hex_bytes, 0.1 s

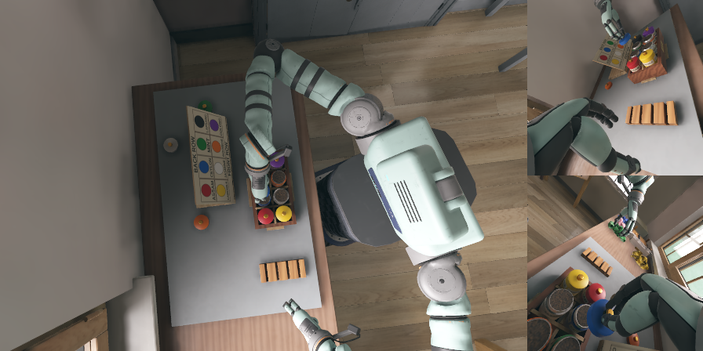R -8 926 88, 1 100 1, -6 1 -100, 6, tips 13 30 104, 17 49 105, 3 48 105. L 102 941 -252, 0 100 -1, 79 0 -61, 59, tips 13 -3 105, 18 -75 105, 3 -75 105. Base. Camera 1105, 0 99 14, 100 0 0

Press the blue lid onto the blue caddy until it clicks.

81B81D87D800800800FFF8008008008008008008008008007FF804800800800800435800800800800800800800800800800800800
